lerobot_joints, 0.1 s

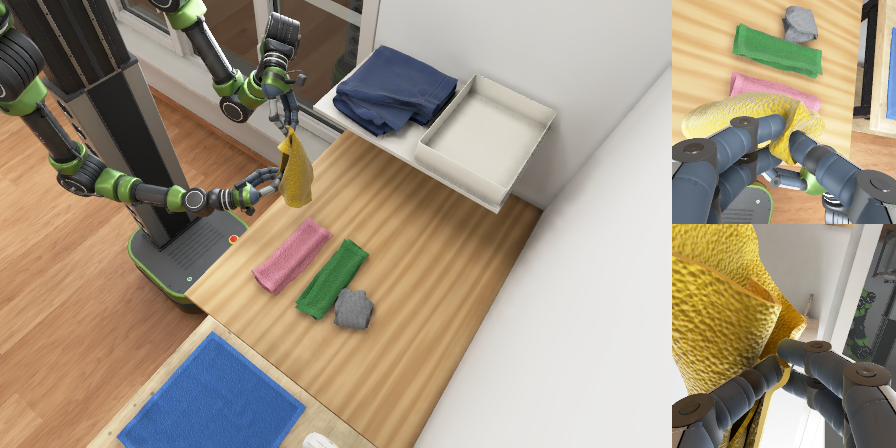R joints -27 -6 99 111 -16 147, 489 149 231, 15 99 -3, -95 14 -28, 0, tips 0 -7 145, 12 4 147, -12 4 146. L joints 16 17 140 68 -107 129, 502 188 407, 50 -25 -83, 12 -93 35, 0, tips 0 9 146, 12 -7 147, -12 -7 147. Torso joints 672. Base. Camera 1077 -370 1241, -30 43 -85, 77 64 5
{"right_j1.pos": -27.4, "right_j2.pos": -5.8, "right_j3.pos": 99.1, "right_j4.pos": 111.0, "right_j5.pos": -16.1, "right_j6.pos": 147.0, "right_grip.pos": 0, "right_thumb_x.pos": 0.0, "right_thumb_y.pos": -7.2, "right_thumb_z.pos": 145.3, "right_index_x.pos": 11.5, "right_index_y.pos": 4.1, "right_index_z.pos": 147.2, "right_middle_x.pos": -11.5, "right_middle_y.pos": 3.7, "right_middle_z.pos": 146.0, "left_j1.pos": 16.4, "left_j2.pos": 17.1, "left_j3.pos": 140.4, "left_j4.pos": 68.0, "left_j5.pos": -107.2, "left_j6.pos": 128.6, "left_grip.pos": 0, "left_thumb_x.pos": 0.0, "left_thumb_y.pos": 9.1, "left_thumb_z.pos": 145.9, "left_index_x.pos": 11.5, "left_index_y.pos": -7.4, "left_index_z.pos": 146.9, "left_middle_x.pos": -11.5, "left_middle_y.pos": -7.0, "left_middle_z.pos": 147.0, "t1.pos": 672.4, "forward.pos": 0.0, "left.pos": 0.0, "turn_left.pos": 0.0}

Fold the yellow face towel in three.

{"right_j1.pos": -24.4, "right_j2.pos": -5.7, "right_j3.pos": 101.2, "right_j4.pos": 101.2, "right_j5.pos": -19.3, "right_j6.pos": 154.2, "right_grip.pos": 0, "right_thumb_x.pos": 0.0, "right_thumb_y.pos": 23.6, "right_thumb_z.pos": 124.7, "right_index_x.pos": 11.5, "right_index_y.pos": -22.4, "right_index_z.pos": 131.7, "right_middle_x.pos": -11.5, "right_middle_y.pos": -19.2, "right_middle_z.pos": 133.0, "left_j1.pos": 17.1, "left_j2.pos": 16.1, "left_j3.pos": 140.6, "left_j4.pos": 69.8, "left_j5.pos": -106.8, "left_j6.pos": 124.9, "left_grip.pos": 0, "left_thumb_x.pos": 0.0, "left_thumb_y.pos": -7.3, "left_thumb_z.pos": 138.6, "left_index_x.pos": 11.5, "left_index_y.pos": 4.8, "left_index_z.pos": 141.6, "left_middle_x.pos": -11.5, "left_middle_y.pos": 6.0, "left_middle_z.pos": 141.1, "t1.pos": 672.4, "forward.pos": -0.1, "left.pos": 0.1, "turn_left.pos": 0.0}
